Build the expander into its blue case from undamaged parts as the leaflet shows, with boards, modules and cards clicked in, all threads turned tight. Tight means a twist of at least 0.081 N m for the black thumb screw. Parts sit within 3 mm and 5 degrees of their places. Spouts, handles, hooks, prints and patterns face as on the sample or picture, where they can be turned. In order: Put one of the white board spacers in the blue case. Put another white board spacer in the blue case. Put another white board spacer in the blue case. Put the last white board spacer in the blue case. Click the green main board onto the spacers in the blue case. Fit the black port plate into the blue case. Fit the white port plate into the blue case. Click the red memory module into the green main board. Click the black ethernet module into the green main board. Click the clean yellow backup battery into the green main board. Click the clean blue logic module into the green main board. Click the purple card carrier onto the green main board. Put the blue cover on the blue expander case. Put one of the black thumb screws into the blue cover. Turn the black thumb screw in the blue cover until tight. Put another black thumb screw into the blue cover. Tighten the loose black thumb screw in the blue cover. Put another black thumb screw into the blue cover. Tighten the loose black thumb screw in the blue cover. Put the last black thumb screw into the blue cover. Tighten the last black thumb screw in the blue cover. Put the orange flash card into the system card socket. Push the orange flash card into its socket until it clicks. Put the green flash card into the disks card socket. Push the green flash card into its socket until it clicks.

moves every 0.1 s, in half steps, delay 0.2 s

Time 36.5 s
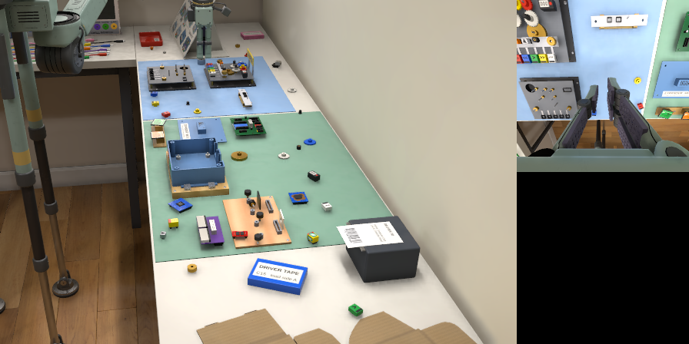C529 R462662742499600500516500401015e380615777

B502516501
B501513500
B501509500
B501505500
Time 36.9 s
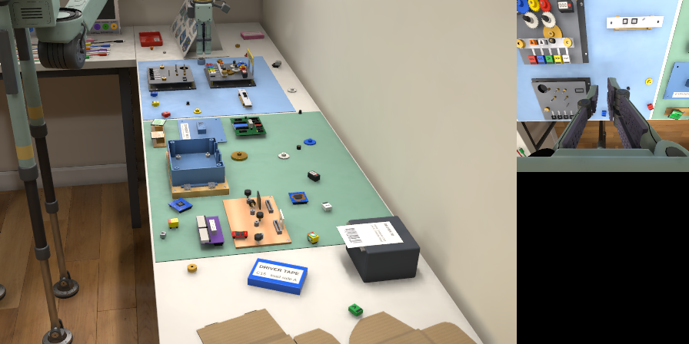C529 R461663750499600500516500401015e380615784

hold
hold
hold
hold
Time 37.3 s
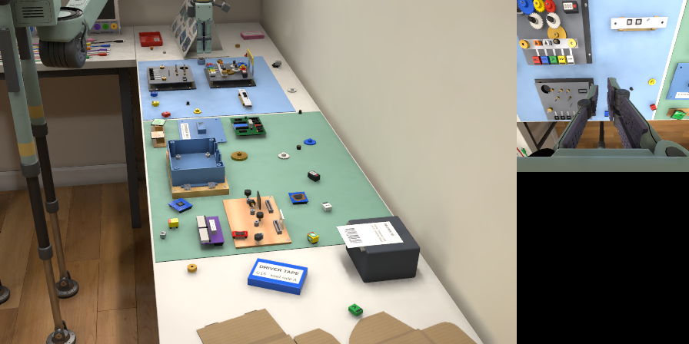C529 R462662751499600500516500401015e380615786

hold
R490506523500504500506
R476512551500510500500
R464518579500514500500
R456522598500518500500
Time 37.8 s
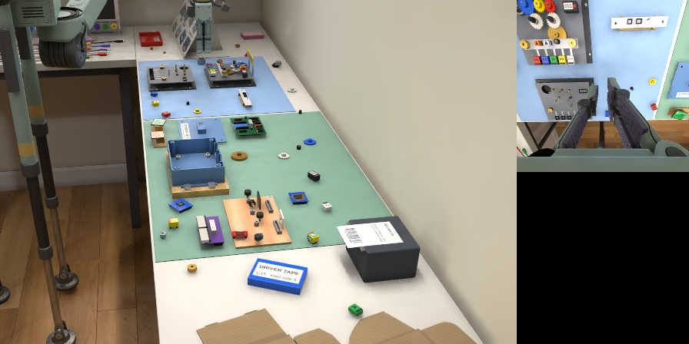C529 R459664756499600500513500401021e376617787

R450526607500520500500
R449526608500520500500
R450526610500520500500
R450526607500520500500
